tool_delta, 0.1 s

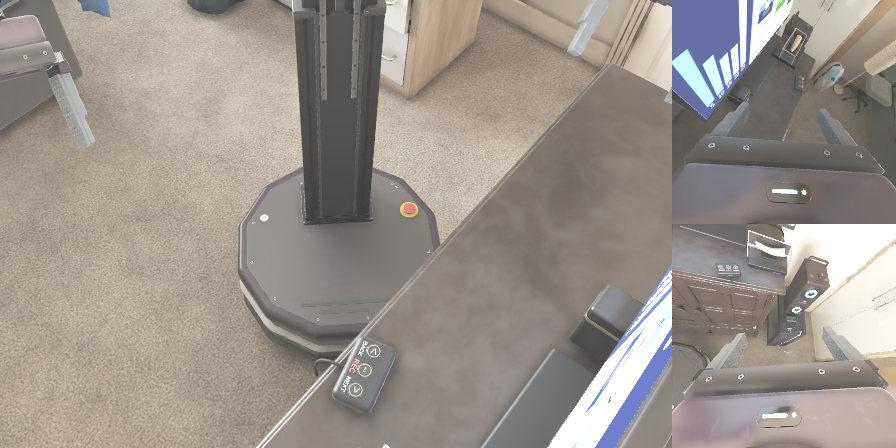R -294 496 406, 35 67 -66, -59 -39 -71, 110. L 291 460 486, -43 64 -64, -90 -26 35, 99. Camera 1672, 0 84 55, 100 0 0

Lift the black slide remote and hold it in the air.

R512482533505502502500 L509509524499499506460
